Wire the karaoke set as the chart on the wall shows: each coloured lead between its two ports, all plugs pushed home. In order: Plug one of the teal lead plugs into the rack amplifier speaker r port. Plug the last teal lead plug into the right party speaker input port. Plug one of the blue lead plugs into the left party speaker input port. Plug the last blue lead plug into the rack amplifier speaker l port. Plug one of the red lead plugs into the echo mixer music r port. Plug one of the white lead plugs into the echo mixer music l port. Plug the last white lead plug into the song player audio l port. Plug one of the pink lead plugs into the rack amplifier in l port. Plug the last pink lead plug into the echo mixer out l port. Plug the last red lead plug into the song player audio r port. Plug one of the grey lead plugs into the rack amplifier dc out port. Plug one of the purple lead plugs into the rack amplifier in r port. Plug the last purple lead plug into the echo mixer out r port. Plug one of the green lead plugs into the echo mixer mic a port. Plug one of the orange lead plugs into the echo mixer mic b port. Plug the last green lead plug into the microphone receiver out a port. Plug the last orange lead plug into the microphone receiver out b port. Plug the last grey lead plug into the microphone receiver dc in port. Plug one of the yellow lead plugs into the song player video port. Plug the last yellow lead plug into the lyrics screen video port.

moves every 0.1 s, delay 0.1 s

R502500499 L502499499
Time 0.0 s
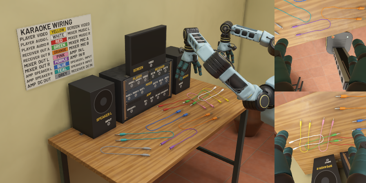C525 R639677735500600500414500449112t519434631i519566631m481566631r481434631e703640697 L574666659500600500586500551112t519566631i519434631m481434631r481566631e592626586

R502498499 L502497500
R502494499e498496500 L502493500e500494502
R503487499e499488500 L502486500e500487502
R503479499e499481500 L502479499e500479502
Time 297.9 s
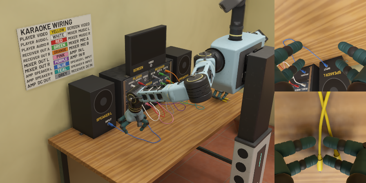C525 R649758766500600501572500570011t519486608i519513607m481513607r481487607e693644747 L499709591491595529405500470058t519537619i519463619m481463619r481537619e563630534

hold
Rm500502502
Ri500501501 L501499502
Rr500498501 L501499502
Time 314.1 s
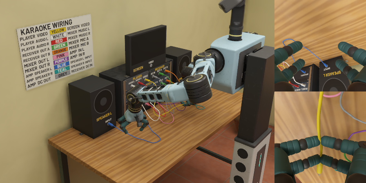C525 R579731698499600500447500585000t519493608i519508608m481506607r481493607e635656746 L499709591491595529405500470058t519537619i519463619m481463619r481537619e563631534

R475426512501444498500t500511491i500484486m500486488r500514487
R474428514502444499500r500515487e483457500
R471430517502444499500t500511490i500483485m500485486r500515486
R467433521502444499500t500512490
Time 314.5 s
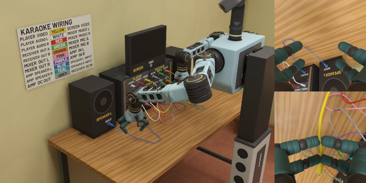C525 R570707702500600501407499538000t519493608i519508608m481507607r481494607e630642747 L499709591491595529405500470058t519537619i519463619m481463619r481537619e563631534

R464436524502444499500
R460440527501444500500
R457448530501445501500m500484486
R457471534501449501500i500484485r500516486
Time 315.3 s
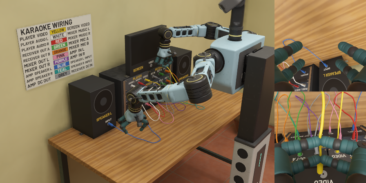C525 R544681720498600503428500430000t519495607i519506607m481506607r481494608e619629741 L499709591491595529405500470058t519537619i519463619m481463619r481537619e563631534

hold
R501503502
Rt500508494i500487489m500487489r500513489
Rt500506496i500491493m500491493r500509493
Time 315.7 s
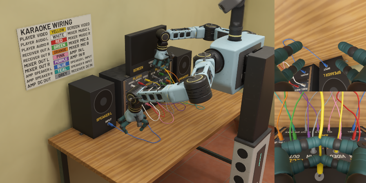C525 R541684723496600503433500426000t519495607i519506607m481506607r481494608e618630740 L499709591491595529405500470058t519537619i519463619m481463619r481537619e563631534

Rt500505497i500493495m500493495r500507495
hold
hold
Ri500492494
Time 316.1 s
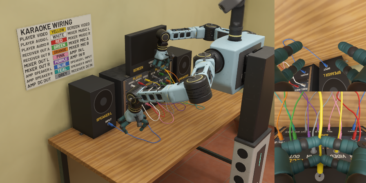C525 R541685723496600503433500426000t519495608i519507608m481507608r481494608e618630740 L499709591491595529405500470058t519537619i519463619m481463619r481537619e563631534

hold
hold
R502500500
R502500501
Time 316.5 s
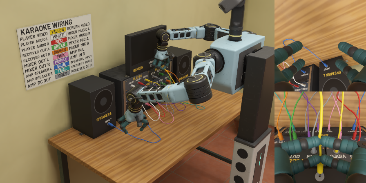C525 R541685723496600503433500426000t519495608i519507608m481507608r481494608e618630740 L499709591491595529405500470058t519537619i519463619m481463619r481537619e563631534

R501501503500499500500
R500502505500498500500
R499503505
R498502505500498500500
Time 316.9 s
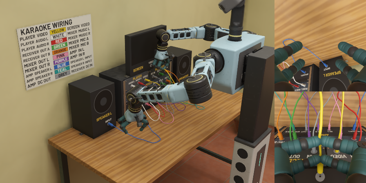C525 R541685724496600503433500425000t519495608i519507608m481507608r481494608e618630740 L499709591491595529405500470058t519537619i519463619m481463619r481537619e563631534

R497500505
R497497504
R498495503
R498494503
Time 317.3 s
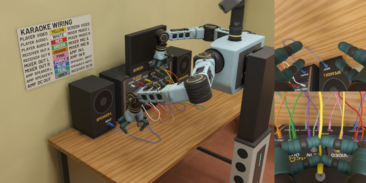C525 R540686726496600503435500424000t519495608i519507608m481507608r481494608e617631740 L499709591491595529405500470058t519537619i519463619m481463619r481537619e563631534

R497496505i500491494m500492494r500508494
R496497506t500507495i500489492m500490492r500510492
R495499507t500508494i500488490m500488490r500512490
R494499507t500509492i500486488m500486488r500513488
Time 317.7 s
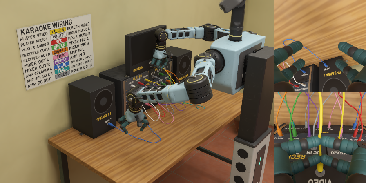C525 R539684726496600503435500424000t519495608i519507608m481507608r481493608e616630739 L499709591491595529405500470058t519537619i519463619m481463619r481537619e563631534

R494499507t500510491i500485486m500485486r500515486
R493499509t500511490i500483484m500483484r500517484
R492500510
R493501509
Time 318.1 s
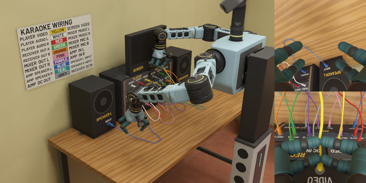C525 R537684728496600503435500424000t519495608i519506608m481507608r481493608e615630738 L499708590491595529405500470058t519537619i519463619m481463619r481537619e563631534

hold
R495501507
R497501505
R499501503
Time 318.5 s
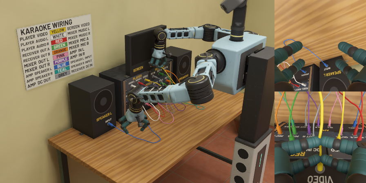C525 R537684728496600503435500424000t519495608i519506608m481507608r481493608e614631737 L500708590490595529405500470058t519537619i519463619m481463619r481537619e563631534

R500501502
R501501501
hold
R501500501
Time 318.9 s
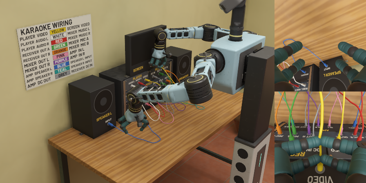C525 R537684728496600503435500424000t519495608i519506608m481507608r481493608e615631738 L499709591491595529405500470058t519537619i519463619m481463619r481537619e563631534

hold
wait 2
R500500502t500506494i500489490m500488489r500512489
Rt500492501i500504500m500503499r500496499
R501499501t500482504i500519504m500518503r500482503
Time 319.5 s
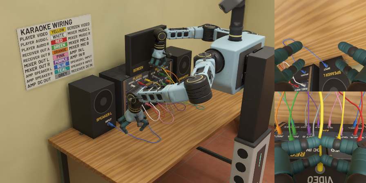C525 R537684728496600503435500424000t519493608i519506608m481507608r481493608e615631738 L499709591491595529405500470058t519537619i519463619m481463619r481537619e563631534

R505493498t500478505i500523505m500522505r500478505
R512486495t500480504i500520504m500520505r500480505
R529478501500499500500t500485502i500510502m500510502r500490502
R545476512501497501500t500496500e537487527
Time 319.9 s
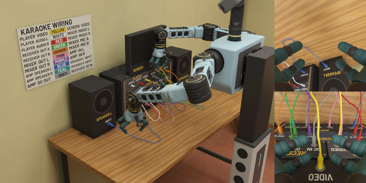C525 R540681727496600504435500424040t519471613i519528612m481528613r481472613e618629741 L498709591491595529405500470058t519537619i519463619m481463619r481537619e563631534

R555487533502495502500t500500499
R558503551502493503500
R558516564502491503500
R557522569502491503500t500500501
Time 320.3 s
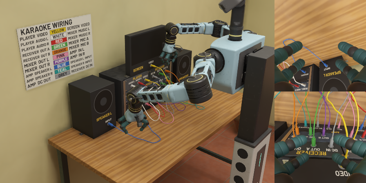C525 R558679741491599506440499420040t519472612i519528613m481528613r481472613e638629752 L499709591491595529405500470058t519537619i519463619m481463619r481537619e563631534

R557523570503491503500e567510516
R558523569503491503500e565507510
R562523565503491503500
R567524558503491503500
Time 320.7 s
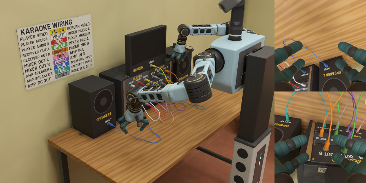C525 R574686761487599507448499414040t519472613i519528613m481528613r481472613e655631755 L499709591491595529405500470058t519537619i519463619m481463619r481537619e563631534

R574523543503491504500
R581523527502491504500
R586521511502491504500
R589520500502491504500
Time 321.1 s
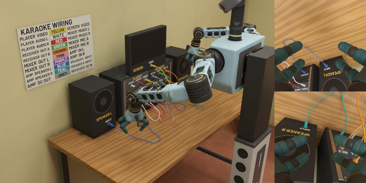C525 R601695775481598508459499409040t519472613i519528613m481528613r481472613e686634751 L499709591491595529405500470058t519537619i519463619m481463619r481537619e563631534

R589520495502491504500
R589520493502491504500
R588521492501491504500
R588520492501491504500e554487440
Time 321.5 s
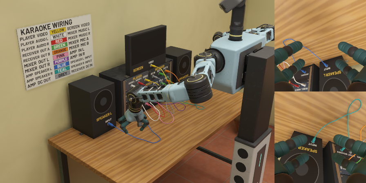C525 R631702773475596508469500405040t519472613i519528613m481528613r481472613e711631735 L499709591491595529405500470058t519537619i519463619m481463619r481537619e563631534

R585519492501491504500e544490440
R579518493501492503500
R564515494
R546510496
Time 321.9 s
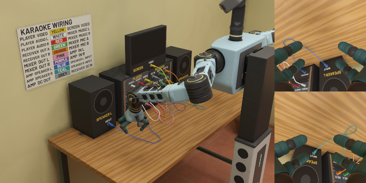C525 R654707771471595507477500403040t519472613i519528613m481528613r481472613e721628720 L499709591491595529405500470058t519537619i519463619m481463619r481537619e563631534

R526506497500499500500
hold
hold
hold
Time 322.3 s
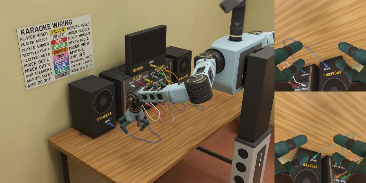C525 R663709770470595507478500402040t519472613i519528613m481528613r481472613e725626712 L499709591491595529405500470058t519537619i519463619m481463619r481537619e563631534

hold
hold
hold
R499500500
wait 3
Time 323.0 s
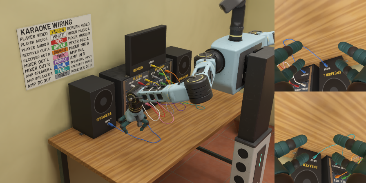C525 R663709770470595507478500402040t519472613i519528613m481528613r481472613e725626713 L499709591491595529405500470058t519537619i519463619m481463619r481537619e563631534

hold
B494500500
B483500500
B471500500
B460500500
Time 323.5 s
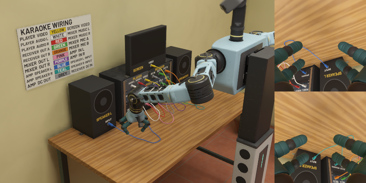C525 R665710768471595506478500402040t519472613i519528613m481528613r481472613e727626710 L501709589491595528405500470058t519537619i519463619m481463619r481537619e565631532

R504498496 B451501499
B445501499
B442501499
B441500500
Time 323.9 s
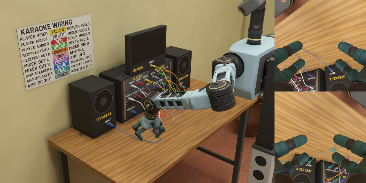C525 R685709749470595507478500402040t519472613i519528613m481528613r481472613e747626692 L521708571491595529405500470058t519537619i519463619m481463619r481537619e585631513

B442500500
B446500500
B453501499
R499500501 B462501499
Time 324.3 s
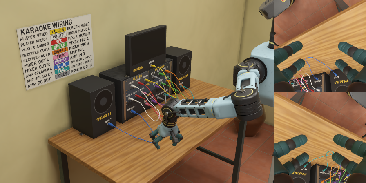C525 R703709733470595507478500402040t519472613i519528613m481528613r481472613e764626676 L539708554491595529405500470058t519537619i519463619m481463619r481537619e602631497

B473500500
B485500500
hold
hold
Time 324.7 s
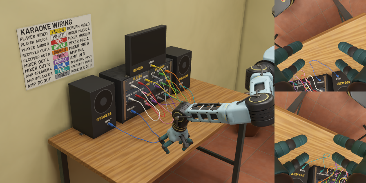C525 R709709727470595507478500403040t519472613i519528613m481528613r481472613e769627671 L544708549491595529405500470058t519537619i519463619m481463619r481537619e607631492

hold
hold
hold
hold
